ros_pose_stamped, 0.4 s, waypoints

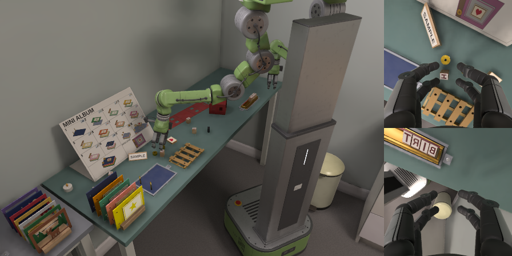R 444 -252 91, 0 0 -100, 83 -56 0, 39, tips 18 -27 146, 18 28 147, -18 27 147, -18 -27 147. L 189 600 61, 2 20 -98, 83 -55 -10, 33, tips 18 24 146, 18 -25 146, -18 -25 146, -18 25 146. Base. Camera -915 881 925, 76 -32 -56, -40 -92 -2
right_pose: {position: {x: 0.4437, y: -0.2525, z: 0.0912}, orientation: {x: 0.882, y: 0.470, z: 0.001, w: 0.000}}
right_gripper: {position: 0.0390}
right_thumb: {thumb_x: 0.0184, thumb_y: -0.0274, thumb_z: 0.1462}
right_index: {index_x: 0.0184, index_y: 0.0276, index_z: 0.1467}
right_middle: {middle_x: -0.0184, middle_y: 0.0275, middle_z: 0.1465}
right_ring: {ring_x: -0.0184, ring_y: -0.0272, ring_z: 0.1465}
left_pose: {position: {x: 0.1888, y: 0.5998, z: 0.0614}, orientation: {x: -0.879, y: -0.466, z: -0.054, w: 0.085}}
left_gripper: {position: 0.0331}
left_thumb: {thumb_x: 0.0184, thumb_y: 0.0244, thumb_z: 0.1463}
left_index: {index_x: 0.0184, index_y: -0.0247, index_z: 0.1463}
left_middle: {middle_x: -0.0184, middle_y: -0.0245, middle_z: 0.1462}
left_ring: {ring_x: -0.0184, ring_y: 0.0246, ring_z: 0.1462}
base: {forward: 0.0000, left: 0.0000, turn_left: 0.000}

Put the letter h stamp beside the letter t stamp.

right_pose: {position: {x: 0.4436, y: -0.2521, z: 0.0913}, orientation: {x: 0.882, y: 0.470, z: 0.001, w: 0.000}}
right_gripper: {position: 0.0391}
right_index: {index_x: 0.0184, index_y: 0.0277, index_z: 0.1467}
right_middle: {middle_x: -0.0184, middle_y: 0.0273, middle_z: 0.1464}
right_ring: {ring_x: -0.0184, ring_y: -0.0273, ring_z: 0.1464}
left_pose: {position: {x: 0.1801, y: 0.6061, z: 0.0363}, orientation: {x: -0.881, y: -0.463, z: -0.050, w: 0.085}}
left_gripper: {position: 0.0304}
left_thumb: {thumb_x: 0.0184, thumb_y: 0.0238, thumb_z: 0.1469}
left_index: {index_x: 0.0184, index_y: -0.0238, index_z: 0.1469}
left_middle: {middle_x: -0.0184, middle_y: -0.0241, middle_z: 0.1468}
left_ring: {ring_x: -0.0184, ring_y: 0.0242, ring_z: 0.1468}
base: {forward: 0.0000, left: 0.0001, turn_left: 0.000}
